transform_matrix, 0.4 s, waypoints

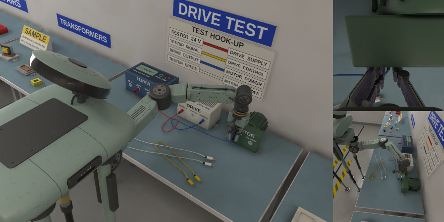R 763 -326 62, 4 0 -100, -4 -100 -1, 12. Base. Camera -371 -671 1053, 67 44 -60, 58 -81 5
matrix: 0.999 -0.040 0.035 0.763 -0.040 -0.999 0.005 -0.326 0.035 -0.006 -0.999 0.062; gripper: 0.012
base: 0.000 0.000 0.000

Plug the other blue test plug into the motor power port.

matrix: 0.999 -0.041 0.036 0.761 -0.041 -0.999 0.000 -0.327 0.036 -0.002 -0.999 0.063; gripper: 0.023
